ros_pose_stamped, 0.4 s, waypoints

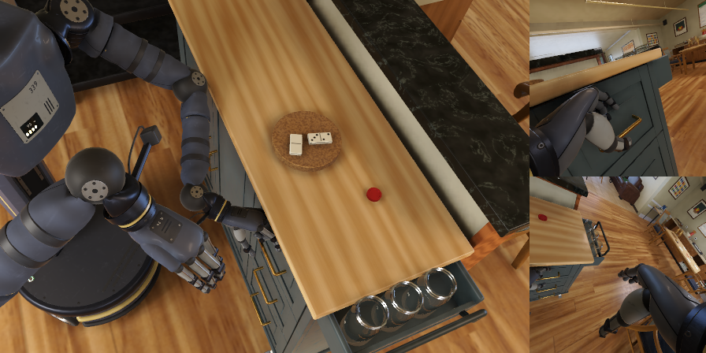R 600 -198 1178, 0 0 -100, 100 0 0, 96, tips 15 -12 123, 21 106 124, 4 106 125, -13 107 122, -28 104 102. L 677 21 797, 63 -21 -75, -77 -29 -57, 40, tips 15 -8 124, 16 -82 125, 7 -44 74, -10 -40 66, -21 -39 59. Camera 784 -435 1897, -15 51 -85, 92 38 7
right_pose: {position: {x: 0.6001, y: -0.1976, z: 1.1776}, orientation: {x: -0.707, y: -0.708, z: 0.000, w: 0.000}}
right_gripper: {position: 0.0960}
right_thumb: {thumb_x: 0.0149, thumb_y: -0.0120, thumb_z: 0.1231}
right_index: {index_x: 0.0211, index_y: 0.1056, index_z: 0.1242}
right_middle: {middle_x: 0.0039, middle_y: 0.1063, middle_z: 0.1253}
right_ring: {ring_x: -0.0126, ring_y: 0.1067, ring_z: 0.1216}
right_little: {little_x: -0.0282, little_y: 0.1043, little_z: 0.1022}
left_pose: {position: {x: 0.6773, y: 0.0208, z: 0.7968}, orientation: {x: -0.731, y: 0.583, z: -0.334, w: 0.122}}
left_gripper: {position: 0.0405}
left_thumb: {thumb_x: 0.0147, thumb_y: -0.0076, thumb_z: 0.1244}
left_index: {index_x: 0.0155, index_y: -0.0822, index_z: 0.1251}
left_middle: {middle_x: 0.0066, middle_y: -0.0439, middle_z: 0.0742}
left_ring: {ring_x: -0.0098, ring_y: -0.0400, ring_z: 0.0658}
left_little: {little_x: -0.0209, little_y: -0.0394, little_z: 0.0595}

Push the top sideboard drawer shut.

right_pose: {position: {x: 0.6010, y: -0.1967, z: 1.1772}, orientation: {x: -0.707, y: -0.708, z: 0.000, w: 0.000}}
left_pose: {position: {x: 0.6662, y: -0.0072, z: 0.7964}, orientation: {x: -0.733, y: 0.581, z: -0.333, w: 0.121}}
left_gripper: {position: 0.0446}
left_thumb: {thumb_x: 0.0148, thumb_y: -0.0074, thumb_z: 0.1243}
left_index: {index_x: 0.0143, index_y: -0.0906, index_z: 0.1250}
left_middle: {middle_x: 0.0066, middle_y: -0.0439, middle_z: 0.0743}
left_ring: {ring_x: -0.0099, ring_y: -0.0399, ring_z: 0.0658}
left_little: {little_x: -0.0213, little_y: -0.0394, little_z: 0.0588}
